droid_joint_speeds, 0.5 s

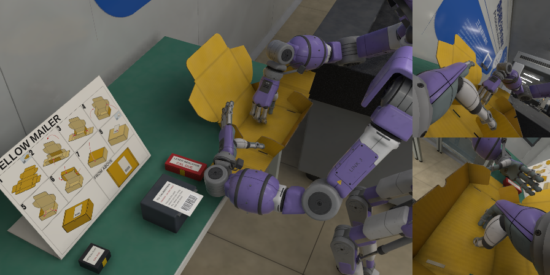R joints 72 21 -53 96 61 -82 -28, 466 7 821, -2 -15 -99, 12 98 -15, 32, tips 15 24 124, 21 70 125, 4 70 125, -12 70 121. L joints 46 32 -9 69 129 -86 -33, 457 171 894, -40 -89 -21, -78 45 -43, 96, tips 16 16 122, 27 -143 97, 4 -153 102, -18 -147 95. Torso joints 406. Base. Camera 89 1122 1821, 35 -63 -69, -88 -48 -1

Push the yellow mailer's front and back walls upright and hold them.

[0.00, 0.00, 0.00, 0.00, 0.00, 0.00, 0.00, 0.56, 0.000, 0.000, 0.000, 0.000, 0.000, 0.000, 0.000, 0.000, 0.000, 0.000, 0.000, 0.000, -0.22, 0.03, 0.01, 0.13, -0.02, 0.10, -0.20, 0.00, 0.000, 0.000, 0.000, 0.000, 0.000, 0.000, 0.000, 0.000, 0.000, 0.000, 0.000, -0.003, 0.001, 0.000, 0.000, 0.000]
